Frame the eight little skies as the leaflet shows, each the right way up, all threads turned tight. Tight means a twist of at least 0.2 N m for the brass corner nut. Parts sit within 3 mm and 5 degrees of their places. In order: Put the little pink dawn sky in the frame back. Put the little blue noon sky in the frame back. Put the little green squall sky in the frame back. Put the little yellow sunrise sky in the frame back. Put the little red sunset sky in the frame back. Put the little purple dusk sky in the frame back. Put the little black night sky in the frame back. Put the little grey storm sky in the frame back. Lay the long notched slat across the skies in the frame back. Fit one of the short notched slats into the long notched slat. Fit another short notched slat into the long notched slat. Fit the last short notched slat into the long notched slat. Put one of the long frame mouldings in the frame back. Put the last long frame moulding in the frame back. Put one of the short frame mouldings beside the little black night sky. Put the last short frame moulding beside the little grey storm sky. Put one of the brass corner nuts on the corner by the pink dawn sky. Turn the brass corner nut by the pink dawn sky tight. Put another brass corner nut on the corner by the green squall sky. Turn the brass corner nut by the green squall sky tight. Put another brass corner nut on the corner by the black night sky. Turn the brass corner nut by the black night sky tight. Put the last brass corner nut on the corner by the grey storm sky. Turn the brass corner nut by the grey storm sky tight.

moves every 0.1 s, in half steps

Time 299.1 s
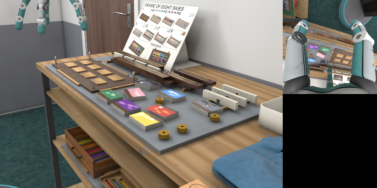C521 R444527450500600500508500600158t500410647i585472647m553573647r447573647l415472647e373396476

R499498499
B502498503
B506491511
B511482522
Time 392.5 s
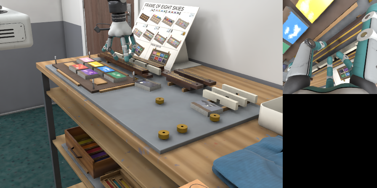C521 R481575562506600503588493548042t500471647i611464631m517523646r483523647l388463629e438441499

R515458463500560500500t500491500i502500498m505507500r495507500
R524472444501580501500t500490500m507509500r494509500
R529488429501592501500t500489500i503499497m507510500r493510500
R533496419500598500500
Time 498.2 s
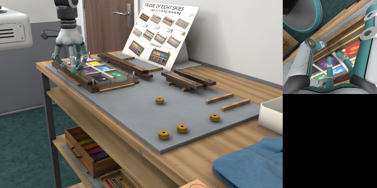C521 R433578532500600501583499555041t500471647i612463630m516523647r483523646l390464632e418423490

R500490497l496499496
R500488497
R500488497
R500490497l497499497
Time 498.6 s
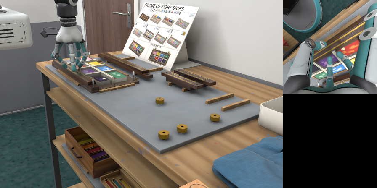C521 R433576532500600501583499555041t500471647i613463629m516523647r483523646l390465632e418422489

hold
hold
R500488497500494500500t500499500m501501500r500501500
R501478499500484500500
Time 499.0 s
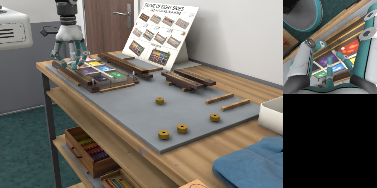C521 R433574532500600501581499558042t500471647i613463629m517523647r483523646l389464631e417421488

R507470504500464500500
R513470506500442500500
R523480513500428500500
R531492520500420500500
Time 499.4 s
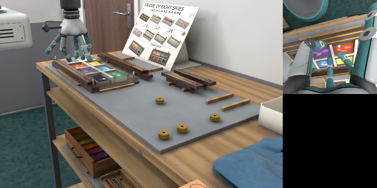C521 R437570535500600501548499588043t500470647i613463629m517524647r483523646l389464631e417419485

R539498525500418500500
R547498529500418500500
R552498532500418500500
R555498534500418500500
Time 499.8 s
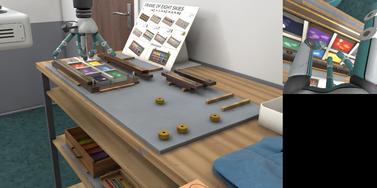C521 R447570542499600500488500599043t500470647i613463629m517524647r483523646l389464631e422423488

R555500534501418499500
R554500536501418499500
R554498536501418499500
R555496534501418499500
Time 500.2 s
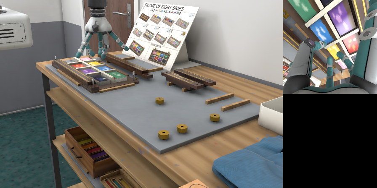C521 R460570550499600500433499574043t500470647i613463629m517524647r483523646l389464631e428428492

R555498534501416499500
R555498534501416499500
R551498533500416500500
R548498530500416500500
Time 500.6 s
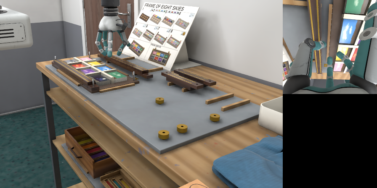C521 R471570558499600499402499521043t500470647i613463629m517524647r483523646l389464631e434434495

R542498525501414499500
R535500521501414499500
R525506514503420500500
R516516509503432500500
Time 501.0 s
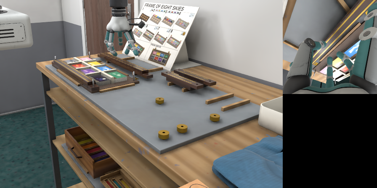C521 R478571562499600500408499461043t500470647i613463629m517524647r483523646l389464631e437440498

R509518502501454499500
R503516500500474500500
R501508499
R500502497
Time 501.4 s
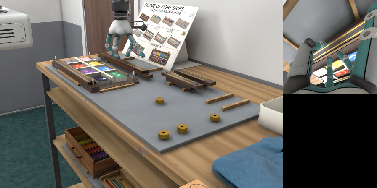C521 R479574563499600500416499446043t500470647i613463629m517524647r483523646l389464631e439443499

R500498497501500499500
hold
hold
hold
R497504497
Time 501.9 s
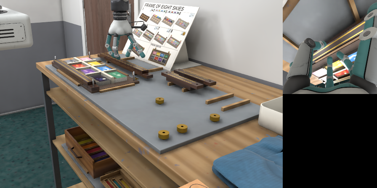C521 R479574563500600500416500445043t500470647i613463629m517524647r483523646l389464631e439442499

R497508497
R499510499
R499508499
R499508499
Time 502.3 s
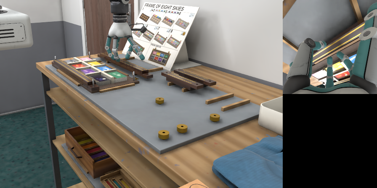C521 R479577563500600500416500445043t500470647i613463629m517524647r483523646l389464631e439444500

R500508497
R500510497
R500510497
R500508497
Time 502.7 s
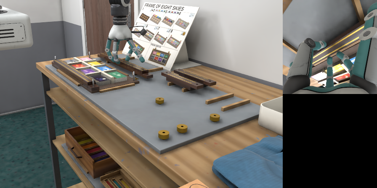C521 R479580563500600500416500445043t500470647i613463629m517524647r483523646l389464631e440445501

R500504497
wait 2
Rt500503500m498498500r502498500l499499498
Rt500506500m497496500r503496500
hold
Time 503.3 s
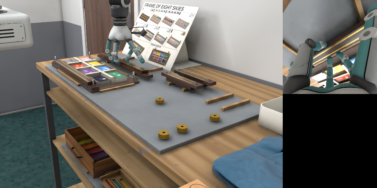C521 R479580563500600500416500445039t500473647i613463629m516522647r484522647l390464632e440446501

Rt500506500m497496500r503496500
Rt500501500m497496500r503496500
Rm497496500r501498500
Rt500505497i499500501m498497498r502497498
Rt500511495i497501503m497495497r504494497l499500499
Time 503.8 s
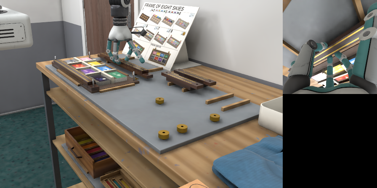C521 R479580563500600500416500445031t500476647i613463629m513519647r487519647l392464633e440446501

Rt500516492i494502505m495492494r506491494l502501502
Ri493502506m495491495l504502504
Ri494502505r505490495l505502504
Ri494502505l505502504
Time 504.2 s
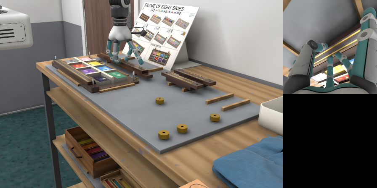C521 R479580563500600500416500445029t500478646i606465635m512519646r488519646l396466637e440446501

Ri494502505
Ri494502504m496490495r504490495l503501502
hold
hold
Ri496502502l502501501
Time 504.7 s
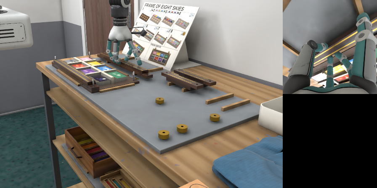C521 R479580563500600500416500445029t500478646i599468640m513518646r488519646l400468640e440446501

Ri495502503l503501502
Ri494502503r503490495l504501502
Ri494502503l504501502
hold
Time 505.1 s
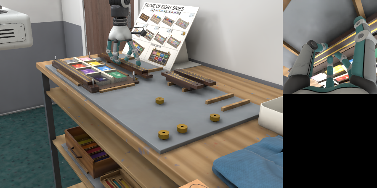C521 R479580563500600500416500445029t500478646i592470644m513518646r487518646l405469643e440446501

Ri496501502l503501502
R500494497m497490495l503501502
R496490496
R494482495t500513494l501500500
R485462486
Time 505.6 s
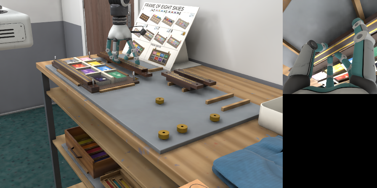C521 R479579563500600500416500445029t500477646i589471645m513518646r487518646l408470644e439444501

R475440480
R465436473t500514493l502501501
R459446468
R460476469
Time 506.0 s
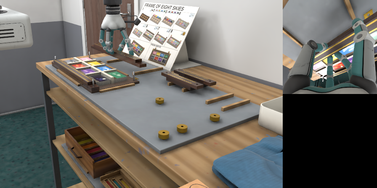C521 R472567558500600500416500446029t500477647i589471645m513518646r487518646l409470645e433433494

R466504475m497490496r502490496
R478518483
R490516491499500501500
R495510493
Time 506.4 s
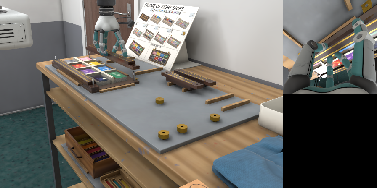C521 R467570554500600500416500445029t500477647i589471645m513518646r487518646l410471645e432432494

hold
hold
hold
hold
R499500499501498501500
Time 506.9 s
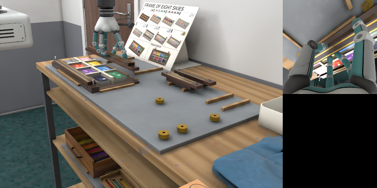C521 R466570554499600500416499445029t500477647i589471645m513518646r487518646l410471645e432432494

R499504499
R500506497
R500504497m498490496r502489496l501500500
R501502499
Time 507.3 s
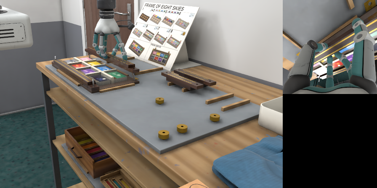C521 R466572554499600500417499445029t500477647i589471645m513518646r487518646l411471645e432433495

R501502499
R498502496
hold
R496500496
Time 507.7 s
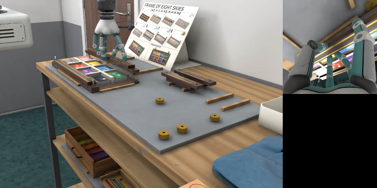C521 R466573554499600500417499445029t500477647i589471645m513518646r487518646l411471645e433434495

R497502497
R500504497
R501506499m499489495
R501506499
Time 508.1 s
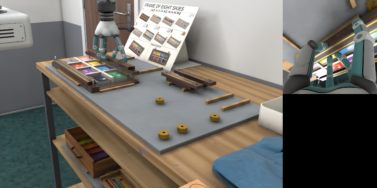C521 R466575554499600500417499445029t500477647i589471645m513518646r487518646l411471645e433435496

R500504497
R500502494
hold
R501498499
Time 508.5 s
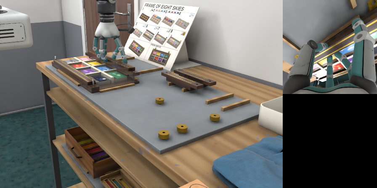C521 R466575554499600500417499445029t500477647i589471645m513518646r487518646l411471645e433435496

hold
R500498500
R499500499
R497500497
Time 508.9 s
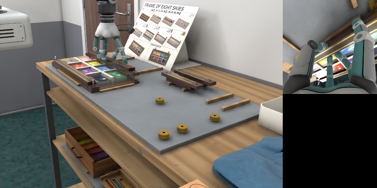C521 R466576554499600500417499445029t500477647i589471645m513518646r487518646l411471645e433436497

hold
R498498496
R500500494
R500504497m500490496r501489495
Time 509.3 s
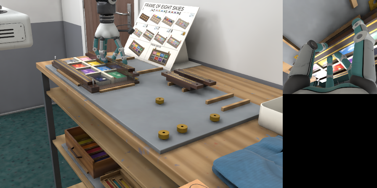C521 R466576554499600500417499445029t500477647i589471645m513518646r487518646l411471645e433436497

R501506499
R501506499
R503506500
R503506500
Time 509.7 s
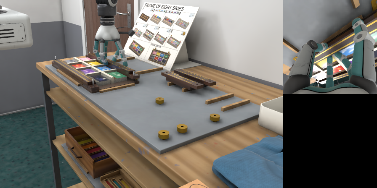C521 R466579554499600500417499445029t500477647i589471645m513518646r487518646l411471645e434437498

R501506499
R501506499
R501504499t500511495m499493497r502492497
Rt500504498m500497499r500497499
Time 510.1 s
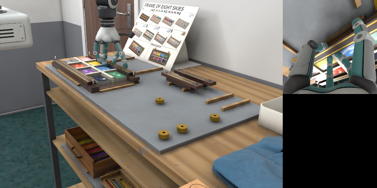C521 R466580554499600500417499445029t500477647i589471645m513518646r487518646l411471645e435438498

Rt500499500m501500500r499500500
Rm501500500r499501500
Rt500499500m501501500
Rr499501500
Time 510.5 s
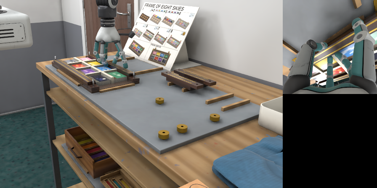C521 R467580554499600500417499445032t500475647i589471645m513520646r487520646l411471645e435438498

Rt500497500m503502500r497502500
Rm504503500r497503500
Rr497503500
Rm503502500r497502500
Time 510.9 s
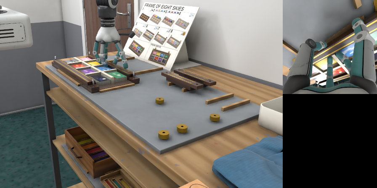C521 R467580554499600500417499445040t500472647i589471645m517522646r483523646l411471645e435438498

Rm501501500r499500500
Rm499500500
Rr501499500
R499494499
R499488499
R500486497i510497495l490497495
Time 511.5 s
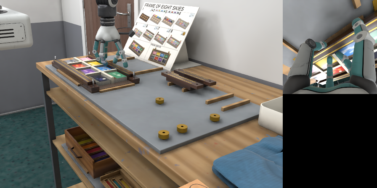C521 R467579555499600500417499445039t500472647i589471645m516522646r484522646l411471645e434438498

R500488497i513496492r500501500l487496492
R500492497i516495489m501500501l484495490
Ri515495489l487496491
Rt500499499i510497492l489496491
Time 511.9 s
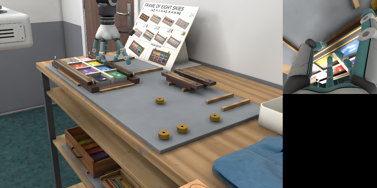C521 R467578554499600500417499445040t500472647i607465634m517523647r484523646l394466635e434437497

Ri507498495l492497494
R500496497i504499497
R503486494500506500500
R509474490500518500500m500501500r499501501l499500499
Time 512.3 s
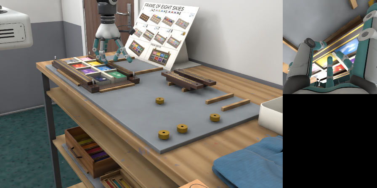C521 R467576554499600500415499448041t500471646i612464630m517523647r484523646l388463630e434436497

R527464476501542499500
R546460461500568500500
R567470447500590500500t500499500
R579488437500602500500
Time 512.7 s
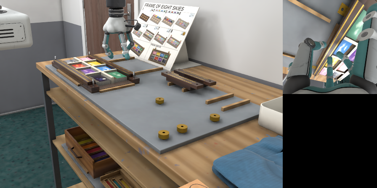C521 R479570545499600501400499500042t500471646i612464630m517523647r483524647l388464629e437432490

R586498432500608500500
R588498431499610499500
R588498431499610499500
R588498431500608500500
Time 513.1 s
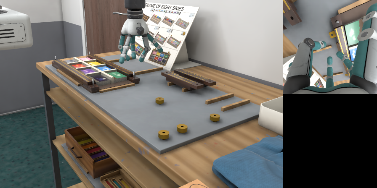C521 R498570531500600501432499573043t500470646i612464630m517523647r483524647l388464629e446432483

R588498431500608500500
R588498431497608500500
R588498431497608500500
R588500431499608499500
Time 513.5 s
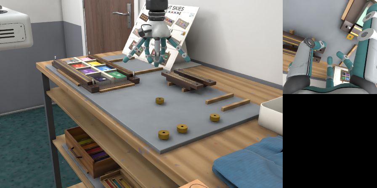C521 R517570516500600500507500600043t500470646i612464630m517523647r483524647l388464629e455435476

R588498431499606499500
R583500435500604500500
R570506445501594499500
R555514455499578499500
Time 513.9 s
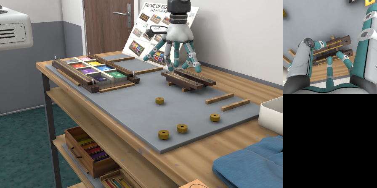C521 R534571503500600500572500570043t500470646i612464630m517523647r483524647l388464629e463441470

R534518472499550499500
R515518487501526499500
R504510496501510499500
hold
